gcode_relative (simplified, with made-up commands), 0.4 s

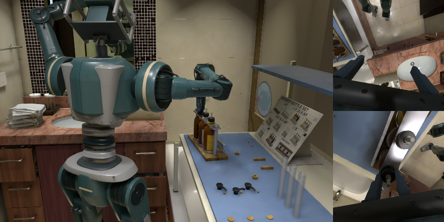R 567 -210 1057, 0 0 -100, -97 26 0, 30. L 345 231 1414, 0 0 -100, 0 100 0, 110. Base. Camera -816 -667 1462, 87 41 -28, 43 -90 0

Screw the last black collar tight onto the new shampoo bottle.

T1 G91 G1 X-0.2 Y-0.1 Z6.9 A-0.2 B0.2 C-4.3 S21.4
